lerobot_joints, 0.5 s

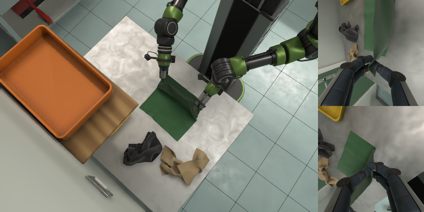R joints -13 -32 111 40 -32 131, 346 -105 952, 22 17 -96, -76 -58 -28, 0, tips 0 -4 144, 12 1 147, -12 1 147. L joints -34 -26 112 -3 -86 31, 346 109 953, 66 0 -75, -75 6 -66, 0, tips 0 6 145, 12 -4 148, -12 -4 147. Torso joints 842. Base. Camera 729 210 2141, -21 -19 -96, -66 75 0
{"right_j1.pos": -12.8, "right_j2.pos": -31.5, "right_j3.pos": 111.2, "right_j4.pos": 39.8, "right_j5.pos": -32.5, "right_j6.pos": 130.7, "right_grip.pos": 0, "right_thumb_x.pos": 0.0, "right_thumb_y.pos": -4.3, "right_thumb_z.pos": 143.7, "right_index_x.pos": 11.5, "right_index_y.pos": 1.5, "right_index_z.pos": 146.6, "right_middle_x.pos": -11.5, "right_middle_y.pos": 0.7, "right_middle_z.pos": 146.7, "left_j1.pos": -34.1, "left_j2.pos": -26.3, "left_j3.pos": 111.8, "left_j4.pos": -2.6, "left_j5.pos": -85.5, "left_j6.pos": 31.4, "left_grip.pos": 0, "left_thumb_x.pos": 0.0, "left_thumb_y.pos": 6.1, "left_thumb_z.pos": 145.0, "left_index_x.pos": 11.5, "left_index_y.pos": -4.3, "left_index_z.pos": 147.8, "left_middle_x.pos": -11.5, "left_middle_y.pos": -4.3, "left_middle_z.pos": 147.0, "t1.pos": 842.3, "forward.pos": 0.0, "left.pos": 0.0, "turn_left.pos": 0.0}

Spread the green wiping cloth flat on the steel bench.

{"right_j1.pos": -13.4, "right_j2.pos": -34.1, "right_j3.pos": 102.7, "right_j4.pos": 56.5, "right_j5.pos": -26.7, "right_j6.pos": 112.2, "right_grip.pos": 0, "right_thumb_x.pos": 0.0, "right_thumb_y.pos": 17.3, "right_thumb_z.pos": 131.1, "right_index_x.pos": 11.5, "right_index_y.pos": -19.1, "right_index_z.pos": 135.0, "right_middle_x.pos": -11.5, "right_middle_y.pos": -19.1, "right_middle_z.pos": 135.3, "left_j1.pos": -41.9, "left_j2.pos": -29.2, "left_j3.pos": 104.5, "left_j4.pos": -1.2, "left_j5.pos": -75.5, "left_j6.pos": 41.0, "left_grip.pos": 0, "left_thumb_x.pos": 0.0, "left_thumb_y.pos": -18.8, "left_thumb_z.pos": 130.1, "left_index_x.pos": 11.5, "left_index_y.pos": 18.4, "left_index_z.pos": 135.2, "left_middle_x.pos": -11.5, "left_middle_y.pos": 17.5, "left_middle_z.pos": 135.6, "t1.pos": 842.3, "forward.pos": 0.1, "left.pos": 0.0, "turn_left.pos": 0.0}
